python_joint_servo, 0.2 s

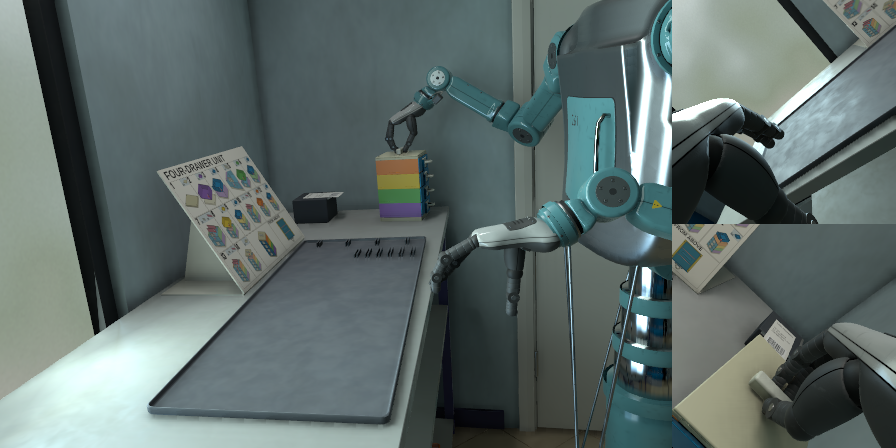R joints 5 54 41 94 55 -83 -9, 412 -620 1004, 7 -2 -100, 97 -22 7, 8, tips 18 38 122, 22 61 125, 4 60 124. L joints -22 20 -5 141 -7 -51 24, 386 245 883, 42 0 -91, -91 0 -42, 96, tips 15 12 123, 21 -106 124, 4 -106 125. Torso joints 316. Base. Camera 532 990 1184, 6 -97 -23, -99 -3 -9
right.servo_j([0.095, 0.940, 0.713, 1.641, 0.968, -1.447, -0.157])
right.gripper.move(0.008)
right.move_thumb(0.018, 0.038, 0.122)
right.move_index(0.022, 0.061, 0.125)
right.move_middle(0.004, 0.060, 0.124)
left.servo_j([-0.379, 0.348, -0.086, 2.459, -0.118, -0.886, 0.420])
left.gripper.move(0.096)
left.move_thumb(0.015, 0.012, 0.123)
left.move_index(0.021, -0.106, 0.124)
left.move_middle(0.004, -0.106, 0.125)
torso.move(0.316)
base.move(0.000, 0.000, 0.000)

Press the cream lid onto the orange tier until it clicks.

right.servo_j([0.090, 0.919, 0.689, 1.618, 0.958, -1.422, -0.173])
right.gripper.move(0.000)
right.move_thumb(0.020, 0.064, 0.110)
right.move_index(0.020, 0.041, 0.116)
right.move_middle(0.004, 0.053, 0.120)
left.servo_j([-0.367, 0.344, -0.094, 2.460, -0.122, -0.900, 0.416])
torso.move(0.315)
